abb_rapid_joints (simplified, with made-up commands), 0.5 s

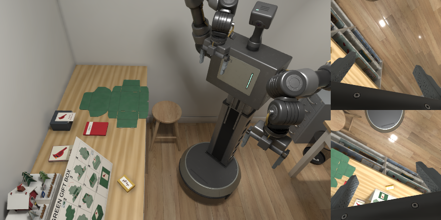R joints 157 13 -100 115 -58 60 -155, 308 -55 1396, 0 0 -100, 0 100 0, 110. L joints 144 25 -139 85 -77 48 133, 535 337 1333, 0 0 -100, 0 100 0, 110. Torso joints 846. Base. Camera 1101 390 1976, -52 -47 -71, -71 71 5
T_ROB_R: MoveAbsJ [156.9,13.1,-99.9,115.3,-58.5,60.4,-155.4], v10, fine, tool0;
T_ROB_R: g_MoveTo 110.0;
T_ROB_L: MoveAbsJ [144.3,25.5,-138.9,84.8,-77.4,48.5,133.5], v10, fine, tool0;
T_ROB_L: g_MoveTo 110.0;
Set_torso [846.0];
Set_base [0.0,0.0,0.0];

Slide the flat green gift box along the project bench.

T_ROB_R: MoveAbsJ [157.0,13.3,-99.7,115.6,-58.4,60.3,-155.2], v150, fine, tool0;
T_ROB_L: MoveAbsJ [144.3,25.6,-138.6,85.2,-77.4,48.3,133.9], v300, fine, tool0;
Set_base [0.3,0.0,-11.1];
